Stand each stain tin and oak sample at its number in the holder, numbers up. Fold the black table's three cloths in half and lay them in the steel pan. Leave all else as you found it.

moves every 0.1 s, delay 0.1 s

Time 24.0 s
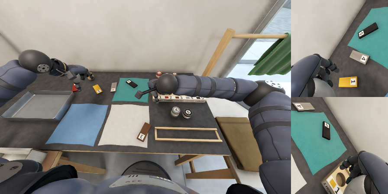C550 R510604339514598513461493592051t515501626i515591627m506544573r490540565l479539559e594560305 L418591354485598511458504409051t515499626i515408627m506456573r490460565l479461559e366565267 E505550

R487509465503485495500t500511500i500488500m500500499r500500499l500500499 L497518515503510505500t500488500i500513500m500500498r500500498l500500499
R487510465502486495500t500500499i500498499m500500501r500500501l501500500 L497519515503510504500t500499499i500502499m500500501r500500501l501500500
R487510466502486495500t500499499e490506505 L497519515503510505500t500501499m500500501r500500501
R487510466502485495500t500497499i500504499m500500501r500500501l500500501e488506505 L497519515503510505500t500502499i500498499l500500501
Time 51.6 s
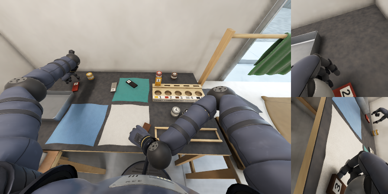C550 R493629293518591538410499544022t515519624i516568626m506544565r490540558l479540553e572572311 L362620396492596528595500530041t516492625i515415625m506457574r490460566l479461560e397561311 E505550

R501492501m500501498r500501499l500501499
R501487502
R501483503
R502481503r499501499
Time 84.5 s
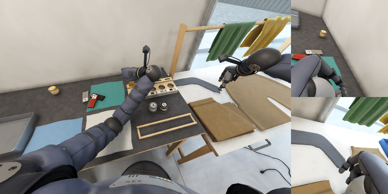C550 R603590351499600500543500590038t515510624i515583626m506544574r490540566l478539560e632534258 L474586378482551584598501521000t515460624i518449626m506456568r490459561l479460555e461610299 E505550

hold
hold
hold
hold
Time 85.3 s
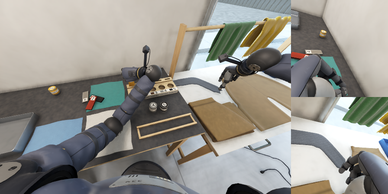C550 R603590351499600500543500590038t515510624i515583626m506544574r490540566l478539560e632534258 L474586378482551584598501521000t515460624i518449626m506456568r490459561l479460555e461610299 E505550

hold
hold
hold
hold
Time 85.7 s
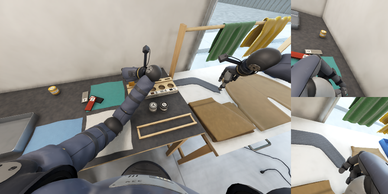C550 R603590351499600500543500590038t515510624i515583626m506544574r490540566l478539560e632534258 L474586378482551584598501521000t515460624i518449626m506456568r490459561l479460555e461610299 E505550

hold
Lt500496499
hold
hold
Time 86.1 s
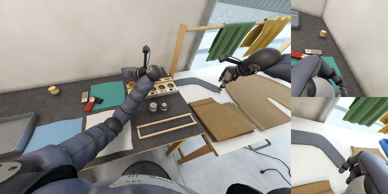C550 R603590351499600500543500590038t515510624i515583626m506544574r490540566l478539560e632534258 L474586378482551584598501521000t515460624i518449626m506456568r490459561l479460555e461610299 E505550

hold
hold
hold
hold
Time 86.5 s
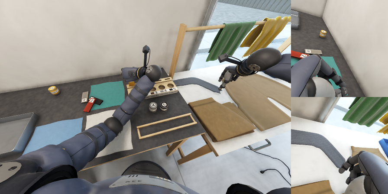C550 R603590351499600500543500590038t515510624i515583626m506544574r490540566l478539560e632534258 L474586378482551584598501521000t515460624i518448626m506456568r490459561l479460555e461610299 E505550

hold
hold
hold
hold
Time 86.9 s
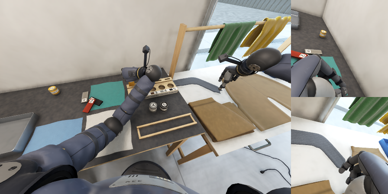C550 R603590351499600500543500590038t515510624i515583626m506544574r490540566l478539560e632534258 L474586378482551584598501521000t515460624i518448626m506456568r490459561l479460555e461610299 E505550

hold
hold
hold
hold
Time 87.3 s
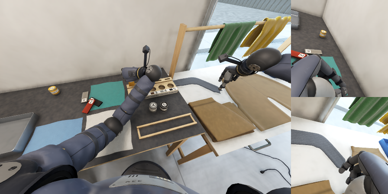C550 R603590351499600500543500590038t515510624i515583626m506544574r490540566l478539560e632534258 L474586378482551584598501521000t515460624i518448626m506456568r490459561l479460555e461610299 E505550

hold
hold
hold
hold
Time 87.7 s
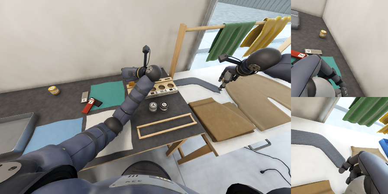C550 R603590351499600500543500590038t515510624i515583626m506544574r490540566l478539560e632534258 L474586378482551584598501521000t515460624i518448626m506456568r490459561l479460555e461610299 E505550

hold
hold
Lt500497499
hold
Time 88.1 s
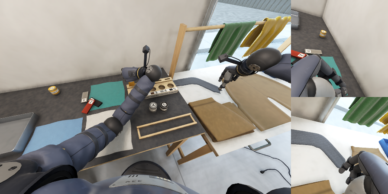C550 R603590351499600500543500590038t515510624i515583626m506544574r490540566l478539560e632534258 L474586378482551584598501521000t515460624i518448626m506456568r490459561l479460555e461610299 E505550

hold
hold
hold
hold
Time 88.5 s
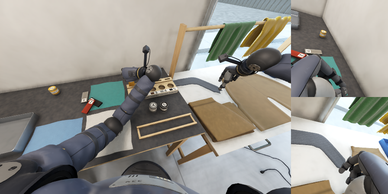C550 R603590351499600500543500590038t515510624i515583626m506544574r490540566l478539560e632534258 L474586378482551584598501521000t515460624i518448626m506456568r490459561l479460555e461610299 E505550

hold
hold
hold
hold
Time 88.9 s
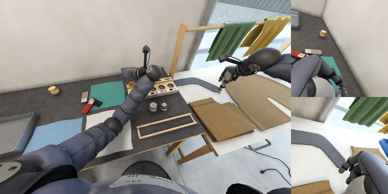C550 R603590351499600500543500590038t515510624i515583626m506544574r490540566l478539560e632534258 L474586378482551584598501521000t515460624i518448626m506456568r490459561l479460555e461610299 E505550

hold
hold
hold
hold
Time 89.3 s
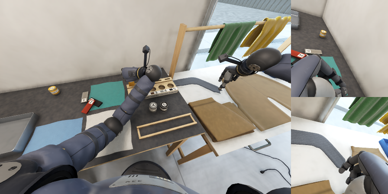C550 R603590351499600500543500590038t515510624i515583626m506544574r490540566l478539560e632534258 L474586378482551584598501521000t515460624i518448626m506456568r490459561l479460555e461610299 E505550

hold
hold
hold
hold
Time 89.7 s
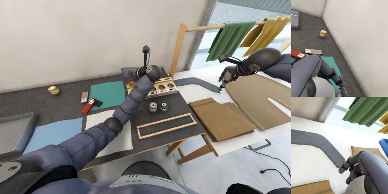C550 R603590351499600500543500590038t515510624i515583626m506544574r490540566l478539560e632534258 L474586378482551584598501521000t515460624i518448626m506456568r490459561l479460555e461610299 E505550

hold
hold
hold
hold
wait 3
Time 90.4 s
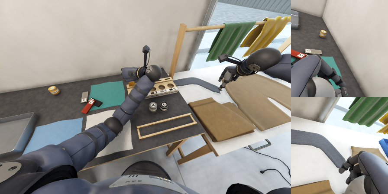C550 R603590351499600500543500590038t515510624i515583626m506544574r490540566l478539560e632534258 L474586378482551584598501521000t515460624i518448626m506456568r490459561l479460555e461610299 E505550

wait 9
Li500503499
Lt500503500i499494501m500501504
Lt499520503i500479504m499498524
Lt499532503i503458502m498480547r500500502l500500501
Lt501542500i506453497m499445551r500502503l500500502
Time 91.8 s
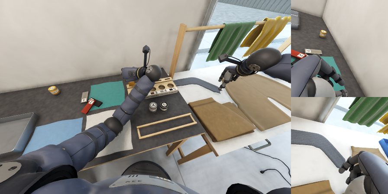C550 R603590351499600500543500590038t515510624i515583626m506544574r490540566l478539560e632534258 L474586378482551584598501521020t514476627i518427629m505455593r490459561l478460555e461610299 E505550

Lt501537496i506467495m501446533r500501505
Lm502462510r500501503l500500502
Li502493498m501481500r500500502
Ll500500502
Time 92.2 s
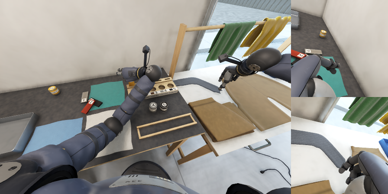C550 R603590351499600500543500590038t515510624i515583626m506544574r490540566l478539560e632534258 L474586378482551584598501521096t515512623i523396625m506400626r490460566l478460558e461610299 E505550

Lt500501500
Lt500499500
L499500500t500490502i500504502m500504500l501501501
L494500499498503500500t500486502i500512502m500511500
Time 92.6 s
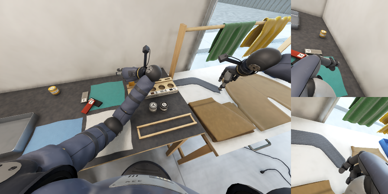C550 R603590351499600500543500590038t515510624i515583626m506544574r490540566l478539560e632534258 L474586378482551584598501521096t515511623i524394624m506395626r490460566l478460559e461610299 E505550

L489499497496506501500t500487501i500512501m500511500
L483498496495508501500i500508500m500504500e480505500
L479498495493510501500i500503498m500505500e480507497
L476499495491511502500t500504500i500493500m500502500l500500499
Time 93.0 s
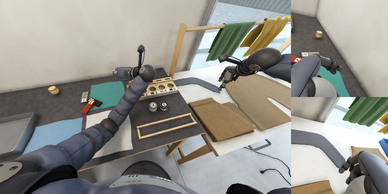C550 R603590351499600500543500590038t515510624i515583626m506544574r490540566l478539560e632534258 L467586376491558581600504509076t515497626i524408626m506405626r490460566l479461560e454612298 E505550

L474499494491513502500t500497500i500498501m500508500r500499498l500500498
L473498494491513502500t500500499i500501499m500501500r500499500l500499500
L473498494491513503500t500501499i500506499l500500501
L473497494491513503500t500503499r500500501l500500501
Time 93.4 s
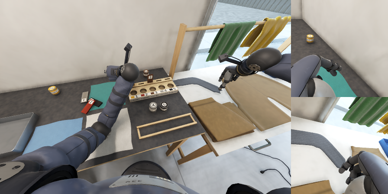C550 R603589351499600500543500590038t515510624i515583626m506544574r490540566l478539560e632534258 L456586373504568573599507488075t515498625i524408627m506409626r490459566l479461559e443615296 E505550

L473498494490514502500t500500499
L473498494490514502500t500496500i500499500m500503500e473498499
L473498495491513502500t501487500i500504500m500507499r500500497l500500498e473496499
L472498495491513502500t500498500i500501500m500501500r500501500l501500500e474496498
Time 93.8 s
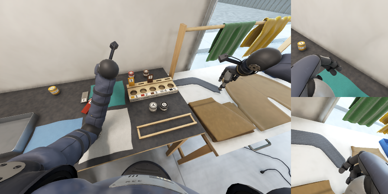C550 R603590351499600500543500590038t515510624i515583626m506544574r490540566l478539560e632534258 L445585371515578560594507467071t515495625i524408626m506411625r490459566l478461559e432614295 E505550

L470500495491513503500t500503500m500497500r500500501
L466502497492511504500l500500501
L462503499493510505500
L458505499494510505500e466497488
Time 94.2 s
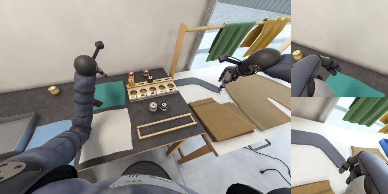C550 R603590351499600500543500590038t515510624i515583626m506544574r490540566l478539560e632535258 L430586369520586546586507450074t515497625i524409626m506408625r490460566l479461560e420613293 E505550

L455507500495509506500e460495484
L453508500495508506500e463494483
L454508500495509506500e469494483
L455507500495509506500e472493483
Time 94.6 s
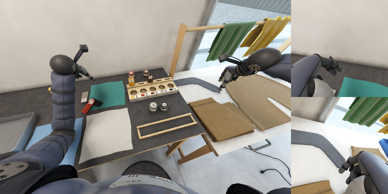C550 R603589351499600500543500590038t515510624i515583626m506544574r490540566l478539560e632534258 L410590369518591536577510437075t515498625i524409626m506408625r490460566l478461560e405610286 E505550

L455507500495508506500
L454508500495508506500
L454508501495509506500
L454508501495509507500
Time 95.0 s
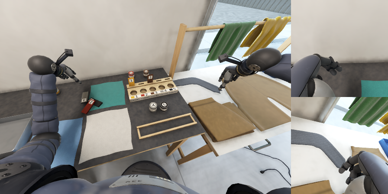C550 R603590351499600500543500590038t515510624i515583626m506544574r490540566l478539560e632534258 L390593369514595527567511427075t515498625i524409626m506408625r490460566l478461560e394606280 E505550

L454507500496509507500
L455507500496509506500
L455508500495509506500
L455509501495508506500
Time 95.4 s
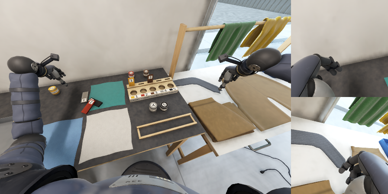C550 R603590351499600500543500590038t515510624i515583626m506544574r490540566l478539560e632534258 L370597369508598518555510417075t515498625i524409626m506408625r490460566l478461560e385600276 E505550

L456510502496508506500
L457513503497508506500
L459515505497507506500
L463517506498506505500
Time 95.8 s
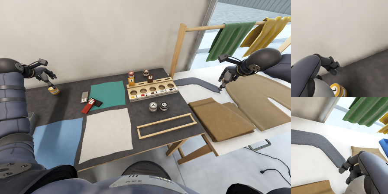C550 R603590351499600500543500590038t515510624i515583626m506544574r490540566l478539560e632534258 L350603370501599511543509410075t515498625i524409626m506408625r490460566l478461560e380594275 E505550

L467517507499505505500
L474514506499504504500
L482510504500503503500
L490506502
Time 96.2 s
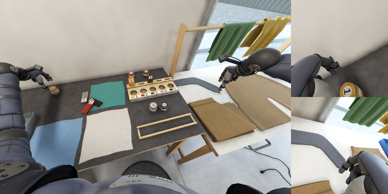C550 R603590351499600500543500590038t515510624i515583626m506544574r490540566l478539560e632534258 L338609372497599510537510407075t515498625i524409626m506408625r490460566l478461560e379590277 E505550

hold
hold
hold
L501503500t500502500i500499500
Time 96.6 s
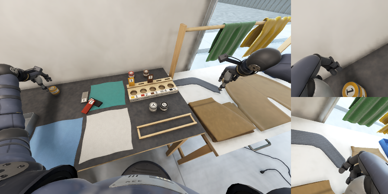C550 R603590351499600500543500590038t515510624i515583626m506544574r490540566l478539560e632534258 L337609372496599510536511407075t515498625i524409626m506408625r490460566l478461560e379590277 E505550

L501507500t500497500i500501500m500503500r500500499
L500512501500501500500t500499500m500501500
L500515501t500497500m500502500
L501517500t500490500i500505500m500506499r500500498l501500498
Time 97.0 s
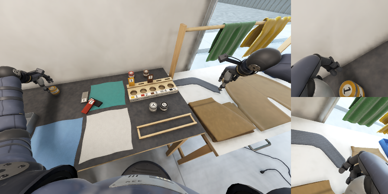C550 R603590351499600500543500590038t515510624i515583626m506544574r490540566l478539560e632534258 L338614373496599510536511407072t515497625i524409626m506410625r490460566l478461560e380592277 E505550

L501517500t500500499i500500499m500501500r500500501l501500500
L500513500t500494500i500503500m500504500r500500499l500500499
L500508500t500504500i500499500m500498501r500500501l500500501
L500504500t500502500
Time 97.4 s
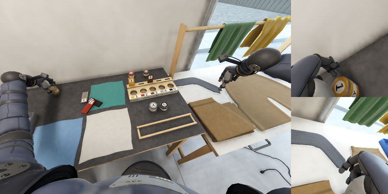C550 R603590351499600500543500590038t515510624i515583626m506544574r490540566l478539560e632534258 L338620373496599510536511407064t515492625i524412625m506414625r490460565l479461559e381594276 E505550

hold
hold
Lt500497500i500504500m500504500
Lt500496500m500505500
L500500500499499500500t500496500i500504500m500505500
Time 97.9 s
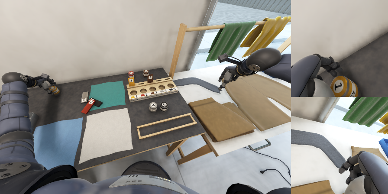C550 R603590351499600500543500590038t515510624i515583626m506544574r490540566l478539560e632534258 L338620373496599510536511407065t515494625i524413626m506414626r490460566l479461559e381594276 E505550

Lt500496500i500505500m500505500
Lt500496500i500505500m500505500
Lt500496500i500505500m500506500
Lt500496500i500505500m500506500
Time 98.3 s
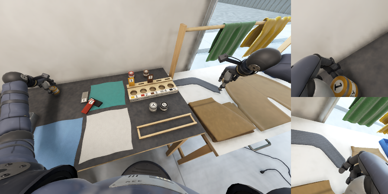C550 R603590351499600500543500590038t515510624i515583626m506544574r490540566l478539560e632534258 L338620373496600509537510407054t515489625i524419626m506420626r490460566l479461559e381594277 E505550

Lt500496500i500505500m500506500
Lt500496500i500505500m500506500
Lt500496500i500505500m500506500
Lt500496500i500505500m500501499
